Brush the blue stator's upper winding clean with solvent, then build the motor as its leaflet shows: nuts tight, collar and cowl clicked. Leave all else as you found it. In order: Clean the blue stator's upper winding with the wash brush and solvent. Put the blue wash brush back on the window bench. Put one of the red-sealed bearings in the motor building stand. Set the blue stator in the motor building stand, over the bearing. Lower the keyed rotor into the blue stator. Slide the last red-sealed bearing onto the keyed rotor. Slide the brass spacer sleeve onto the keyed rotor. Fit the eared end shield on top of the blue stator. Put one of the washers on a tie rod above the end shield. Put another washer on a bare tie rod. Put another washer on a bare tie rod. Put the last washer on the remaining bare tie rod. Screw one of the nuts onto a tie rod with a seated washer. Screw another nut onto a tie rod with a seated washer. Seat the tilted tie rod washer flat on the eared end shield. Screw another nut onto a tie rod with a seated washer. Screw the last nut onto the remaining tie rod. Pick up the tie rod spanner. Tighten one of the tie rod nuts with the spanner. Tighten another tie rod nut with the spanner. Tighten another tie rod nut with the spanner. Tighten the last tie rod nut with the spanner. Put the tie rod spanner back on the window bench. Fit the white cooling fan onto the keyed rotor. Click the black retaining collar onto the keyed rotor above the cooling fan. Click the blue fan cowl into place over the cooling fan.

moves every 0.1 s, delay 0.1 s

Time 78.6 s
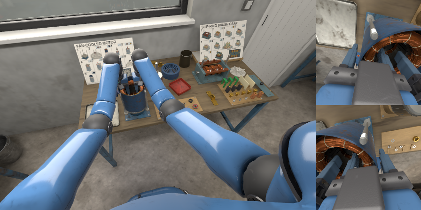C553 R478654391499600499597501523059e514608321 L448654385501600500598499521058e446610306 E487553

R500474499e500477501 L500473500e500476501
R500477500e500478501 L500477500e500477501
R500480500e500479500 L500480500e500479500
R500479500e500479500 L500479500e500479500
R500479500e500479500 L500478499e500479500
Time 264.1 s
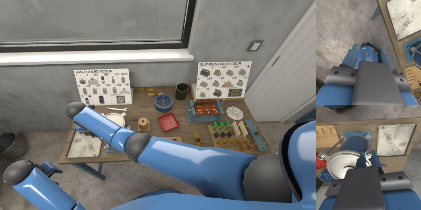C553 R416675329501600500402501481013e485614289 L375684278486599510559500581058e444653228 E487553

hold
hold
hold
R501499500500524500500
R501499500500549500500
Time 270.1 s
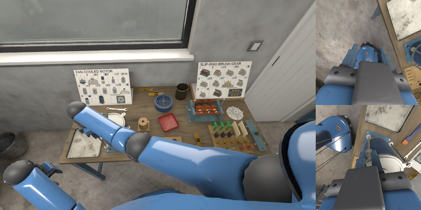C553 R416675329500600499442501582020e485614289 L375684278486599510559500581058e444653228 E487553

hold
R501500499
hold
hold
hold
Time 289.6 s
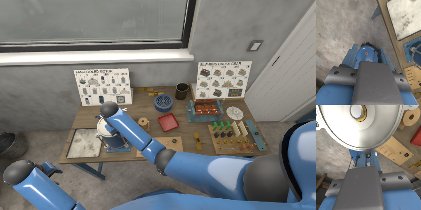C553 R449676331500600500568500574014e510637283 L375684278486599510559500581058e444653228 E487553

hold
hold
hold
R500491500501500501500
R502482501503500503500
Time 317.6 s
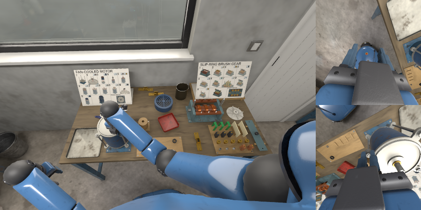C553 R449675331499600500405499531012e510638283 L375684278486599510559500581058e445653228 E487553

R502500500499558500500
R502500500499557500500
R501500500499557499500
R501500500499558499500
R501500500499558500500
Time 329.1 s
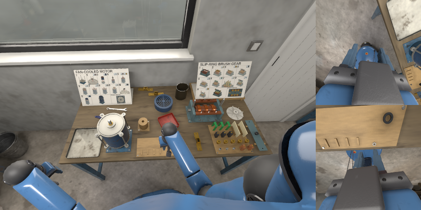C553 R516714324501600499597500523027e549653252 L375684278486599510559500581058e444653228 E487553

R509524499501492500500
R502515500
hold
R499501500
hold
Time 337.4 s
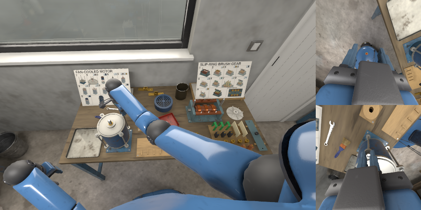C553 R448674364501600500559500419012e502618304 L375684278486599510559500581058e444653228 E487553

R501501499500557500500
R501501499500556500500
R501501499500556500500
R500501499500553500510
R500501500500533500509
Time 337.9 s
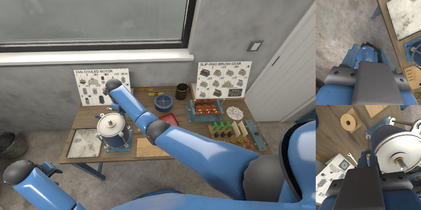C553 R448674364501600500457501410012e502618304 L375684278486599510559500581058e444653228 E487553

R501501500500511500500
hold
R500500500500500500500
hold
hold
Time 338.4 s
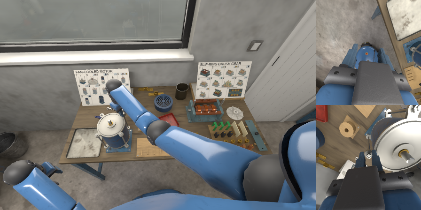C553 R448675363501600500440501420021e502619304 L375684278486599510559500581058e444653228 E487553

hold
R500499500
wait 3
R500500500500476500500
R500500500500452500500
R500499500500443500500
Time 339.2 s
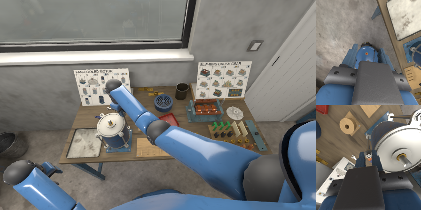C553 R448675364501600500462500407021e502618304 L375684278486599510559500581058e444653228 E487553

R500499500500443500500
R500499500500443500500
R500500500500443500500
R500500499500443500500
R500500499500443500500
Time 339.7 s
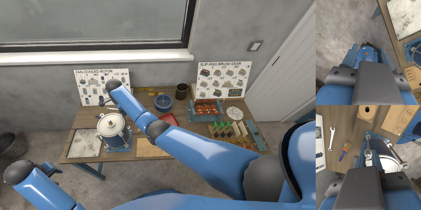C553 R448675364501600500564500423021e502618304 L375684278486599510559500581058e444653228 E487553

R500500500499443500500
R500500500499443500500
R500499500500443500500
R501500500500443500500
R500500500500442500500
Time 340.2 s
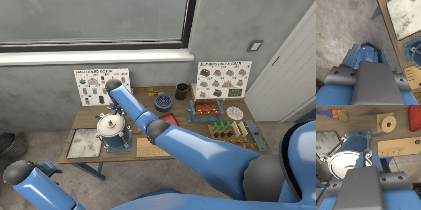C553 R448675364501600500598499522021e502618304 L375684278486599510559500581058e444653228 E487553

R500499500500443500500
R500499499500443500500
R500500500500443500500
R500500500500443500500
R500500500500443500500
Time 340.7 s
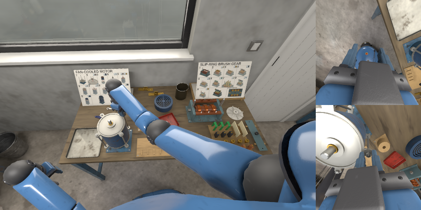C553 R448675364501600500525500597021e501618305 L375684278486599510559500581058e444653228 E487553

R501500499500443500500
R500500500500443500500
R500499500500443500500
R500499500500443500500
R500500499500443500500
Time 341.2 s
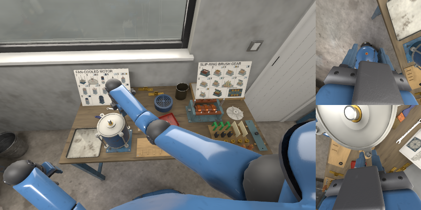C553 R448675364501600500426501567021e501618305 L375684278486599510559500581058e444653228 E487553

R500500500500447500479
R500500500500467500500
R500499500500489501500
hold
R501500500500500500500
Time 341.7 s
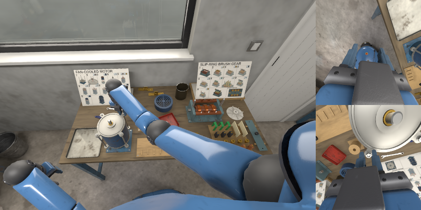C553 R448675364500600500401500512017e502618304 L375684278486599510559500581058e444653228 E487553

hold
hold
hold
R501500500500524500500
R501500500500548500500
R501500500500557499500
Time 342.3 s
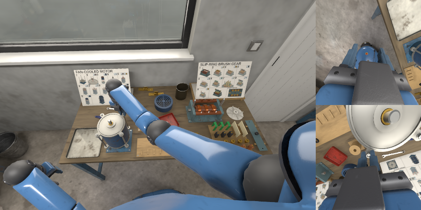C553 R448675364500600500403500526012e502618304 L375684278486599510559500581058e444653228 E487553

R501500500500558499500
R501500500500557500500
R501500500500557500500
R501500500500557500500
R501500500500557500500
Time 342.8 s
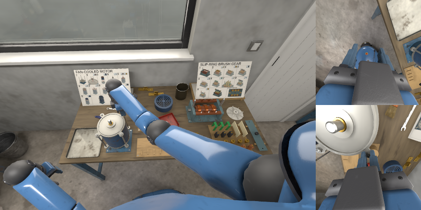C553 R448675364501600500478500598012e502618304 L375684278486599510559500581058e445653228 E487553

R501500500500557500500
R501500500500557500500
R501500499500557500500
R501500499500557500500
R501500499499557500500
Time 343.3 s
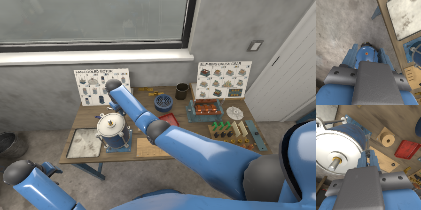C553 R448675364500600500576499565012e502618304 L375684278486599510559500581058e444653228 E487553

R501500499499557500500
R501500499500557500500
R501500499500558500500
R501500499500558500500
R501500499500557500500
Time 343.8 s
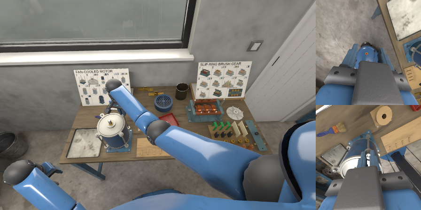C553 R448675364500600500592500462012e502618304 L375684278486599510559500581058e444653228 E487553

R501500499500557500500
R501500499500557500500
R501500500500557500500
R501500500500557500500
R501500500500557500500
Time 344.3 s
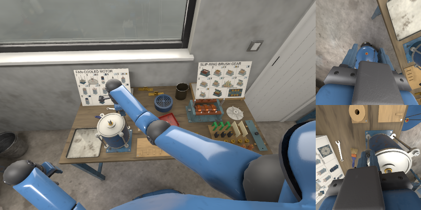C553 R448675364500600500509500400012e502618304 L375684278486599510559500581058e444653228 E487553

R501500500500553500510
R501500500500533500509
R501500500500512500500
hold
hold
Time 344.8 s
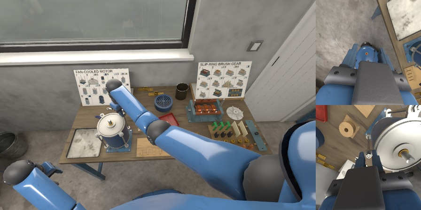C553 R448675364500600500440500420022e502618304 L375684278486599510559500581058e444653228 E487553

hold
hold
hold
hold
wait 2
R500500499500476500500
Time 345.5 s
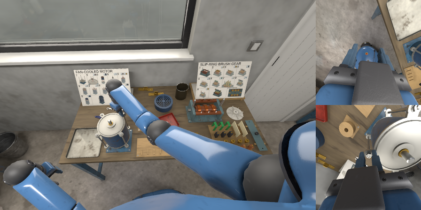C553 R448675364500600500440500420021e502618304 L375684278486599510559500581058e444653228 E487553

R500500499500451500500
R500500500500443500500
R500499500500443500500
R500499500500443500500
R500500500500443500500
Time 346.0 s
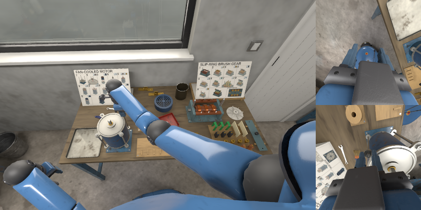C553 R448675364500600500515500401021e502618304 L375684278486599510559500581058e444653228 E487553

R500500500500443500500
R500500500500443500500
R500499500500443500500
R501499500500443500500
R501500500500443500500
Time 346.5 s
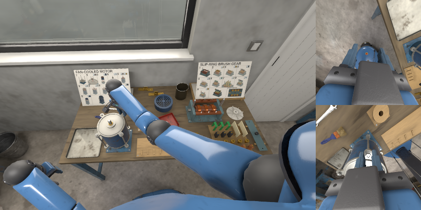C553 R448675364500600500595500468021e502618304 L375684278486599510559500581058e444653228 E487553

R500500499500443500500
R500500499500443500500
R500500500500442500500
R500500500500443500500
R500499500500443500500
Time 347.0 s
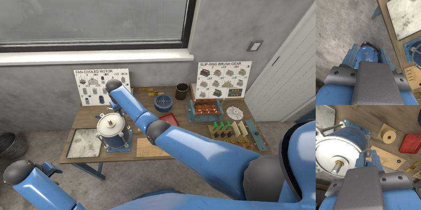C553 R448675364500600500572500569021e502618304 L375684278486599510559500581058e444653228 E487553

R500499500500443500500
R500499500500443500500
R500500500500443500500
R501500500500443500500
R501500500500443500500
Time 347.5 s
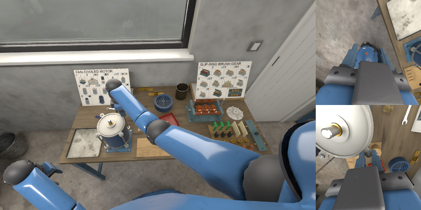C553 R448675364500600500472500596021e502618305 L375684278486599510559500581058e444653228 E487553

R500500499500443500500
R500500499500443500500
R500499500500446500479
R500500500500467500500
R500500500500489501500
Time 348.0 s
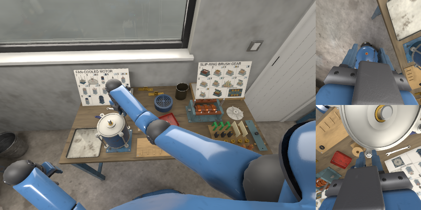C553 R448675364501600500402501522021e501618305 L375684278486599510559500581058e444653228 E487553

hold
R500499500500500500500
hold
hold
hold
hold
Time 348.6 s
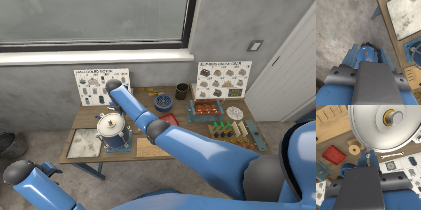C553 R448675364500600500401500512012e502618304 L375684278486599510559500581058e444653228 E487553

hold
R502499499
hold
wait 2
R502498499500524500500
R502499499500548500500
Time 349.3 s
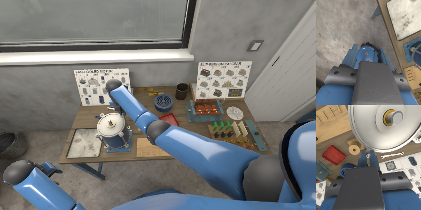C553 R448675364500600500401500512012e502618304 L375684278486599510559500581058e445653228 E487553

R501499499500557499500
R502499499500558499500
R502499499500557500500
R502499499500557500500
R502499499499558499500
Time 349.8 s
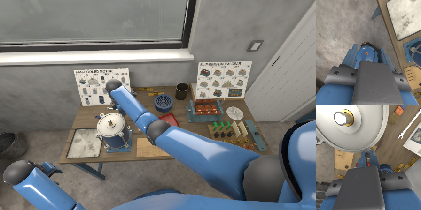C553 R448675364500600500457500590012e502619304 L375684278486599510559500581058e445653228 E487553

R502499499499558500500
R502499499500558500500
R502499499500557500500
R502499499499557500500
R502499499499557500500
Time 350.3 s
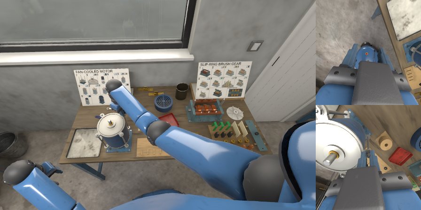C553 R448675363500600501561499580012e502619304 L375684278486599510559500581058e445653228 E487553

R502499499500558500500
R502499499500558499500
R502499499499557500500
R502499499500557500500
R502499499500558500500
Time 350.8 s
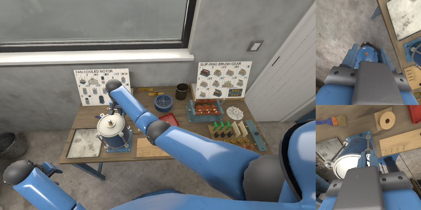C553 R448675364500600500599500483012e502618304 L375684278486599510559500581058e445653228 E487553

R502499499500557500500
R502499499500557500500
R502499499500558500500
R502499499499558500500
R502499499499557500500
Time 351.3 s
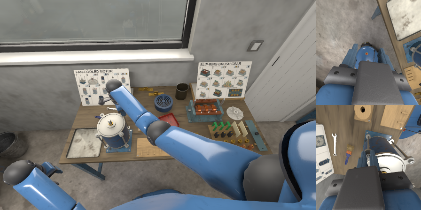C553 R448675363500600501530500405012e502619304 L375684278486599510559500581058e445653228 E487553

R502499499500557499500
R502499499500553499510
R502499499500533499508
R502499499500512500500
hold
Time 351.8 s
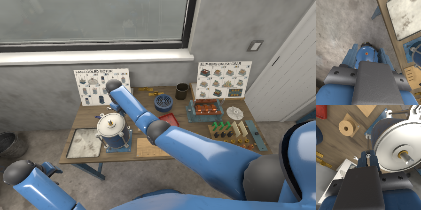C553 R448675364500600500442500419012e502618304 L375684278486599510559500581058e445653228 E487553

hold
hold
hold
hold
hold
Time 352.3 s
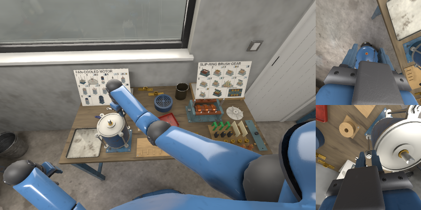C553 R448675364500600500440500420020e502619304 L375684278486598510559500581058e444653228 E487553

hold
R500499500
R499500500
hold
hold
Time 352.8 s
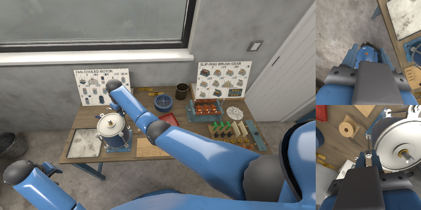C553 R448675364500600500440500420020e502618304 L375684278486599510559500581058e444653228 E487553

R500499500500476500500
R500499500500452500500
R500500500500444500500
R500500500500443500500
R500499500500442500500
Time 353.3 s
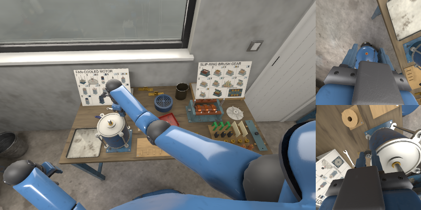C553 R448675364500600500493500400020e502618304 L375684278486599510559500581058e444653228 E487553

R500499500500442500500
R500500500500443500500
R500500500500443500500
R500499500500443500500
R500499499500443500500
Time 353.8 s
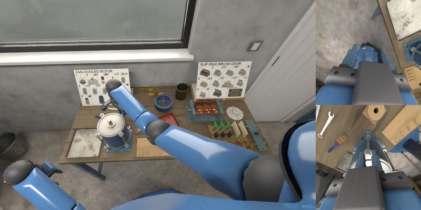C553 R448675364501600500586500449020e501618304 L375684278486599510559500581058e444653228 E487553

R501500499500443500500
R501500500500443500500
R500499500500443500500
R500499500500443500500
R500500500500443500500
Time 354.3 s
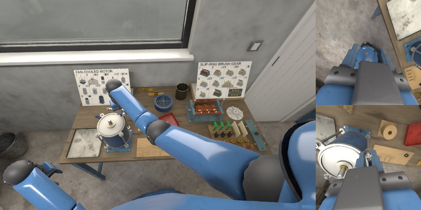C553 R448675364500600500585500552020e502618304 L375684278486599510559500581058e444653228 E487553

R500500500500443500500
R500499500500443500500
R500499500500443500500
R500500500500443500500
R500500500500443500500
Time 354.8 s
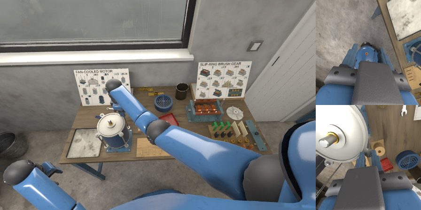C553 R448675364500600500493500600020e502618305 L375684278486599510559500581058e444653228 E487553

R500500499500443500500
R501499499500443500500
R501499500500443500500
R500500500500446500480
R500500500500467500500
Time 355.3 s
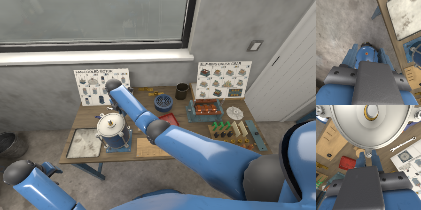C553 R448675364501600500408501540020e501618305 L375684278486599510559500581058e444653228 E487553

R500500500500489500500
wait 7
R501500500
hold
hold
R501500500500524500500
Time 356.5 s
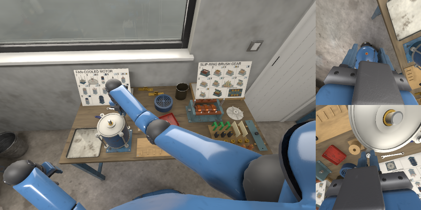C553 R448675364501600500401501512012e501618305 L375684278486599510559500581058e444653228 E487553

R501500500501548500500
R501500500501556500500
R501500500500557500500
R501500500500558500500
R501500500500557500500
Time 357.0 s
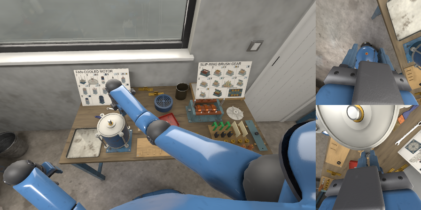C553 R448675364501600500439500579012e502618304 L375684278486599510559500581058e444653228 E487553

R501500499500557500500
R502500499500557500500
R502500499500557500500
R502500499500557500500
R501500499499557500500
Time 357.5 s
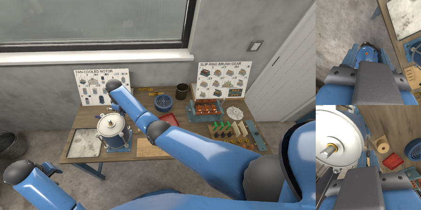C553 R448675364500600500542499591012e502619304 L375684278486599510559500581058e445653228 E487553

R501500499499557500500
R502500499500558500500
R502500500500557500500
R502500499499557500500
R502500499499557500500
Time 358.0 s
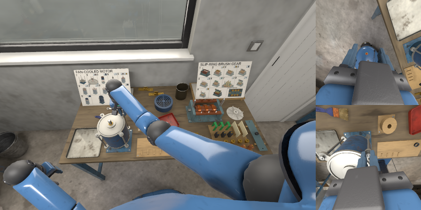C553 R448675364500600501600500505012e502619304 L375684278486599510559500581058e445653228 E487553

R501500499499557500500
R501500499500557500500
R502500499500557500500
R502500499500557500500
R502500499500558499500
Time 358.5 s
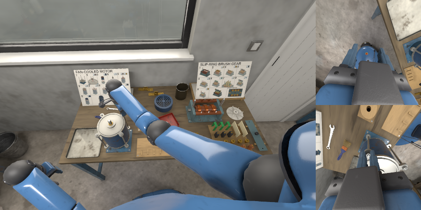C553 R448675364500600500551500414012e502619304 L375684278486599510559500581058e444653228 E487553

R502500499500558499500
R502500499499557500500
R501500499499553500510
R501500499500533500509
hold
